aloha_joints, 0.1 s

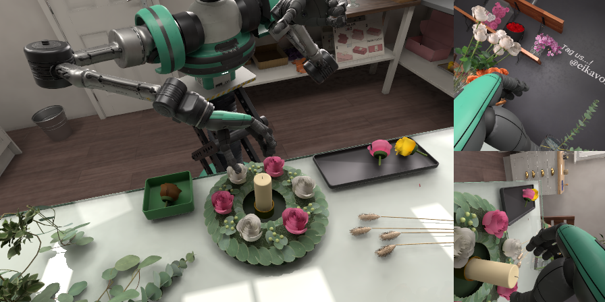R joints -37 105 40 118 116 -28 -77, 522 -216 1009, 66 0 -75, 2 100 2, 65, tips 15 7 124, 21 86 126, 4 87 125, -13 87 122, -28 89 109. L joints 51 17 -38 134 -3 -67 106, 487 -40 1256, 54 -84 -9, -80 -47 -37, 96, tips 15 12 123, 21 -106 124, 4 -106 125, -13 -107 122, -28 -104 102. Torso joints 242. Camera 892 -459 1428, -68 34 -66, 54 83 -13
[0.893, 0.289, -0.657, 2.335, -0.061, -1.166, 1.854, 1.00, 0.015, 0.012, 0.123, 0.021, -0.106, 0.124, 0.004, -0.106, 0.125, -0.013, -0.107, 0.122, -0.028, -0.104, 0.102, -0.643, 1.840, 0.705, 2.061, 2.021, -0.497, -1.341, 0.67, 0.015, 0.007, 0.124, 0.021, 0.086, 0.126, 0.004, 0.087, 0.125, -0.013, 0.087, 0.122, -0.028, 0.089, 0.109, 0.242]

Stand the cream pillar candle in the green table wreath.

[0.893, 0.289, -0.657, 2.335, -0.061, -1.168, 1.854, 1.00, 0.015, 0.012, 0.123, 0.021, -0.106, 0.124, 0.004, -0.106, 0.125, -0.013, -0.107, 0.122, -0.028, -0.104, 0.102, -0.493, 1.755, 0.717, 2.135, 1.978, -0.646, -1.231, 0.72, 0.015, 0.005, 0.124, 0.021, 0.089, 0.126, 0.004, 0.089, 0.125, -0.013, 0.089, 0.122, -0.027, 0.090, 0.109, 0.242]
